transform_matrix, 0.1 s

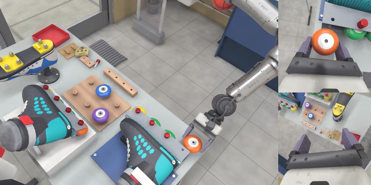R 485 -192 391, 54 43 -72, 56 -82 -7, 94. L 529 552 62, 77 -1 -64, -1 -100 0, 69. Camera 988 645 865, -47 -39 -79, -69 72 6
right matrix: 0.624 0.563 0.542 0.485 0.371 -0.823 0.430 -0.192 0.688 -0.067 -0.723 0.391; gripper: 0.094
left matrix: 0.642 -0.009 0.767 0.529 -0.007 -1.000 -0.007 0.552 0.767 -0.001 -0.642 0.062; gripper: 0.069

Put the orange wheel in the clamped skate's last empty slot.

right matrix: 0.624 0.564 0.541 0.485 0.371 -0.823 0.430 -0.192 0.688 -0.068 -0.723 0.391
left matrix: 0.642 -0.007 0.767 0.530 -0.005 -1.000 -0.005 0.551 0.767 -0.001 -0.642 0.062; gripper: 0.059
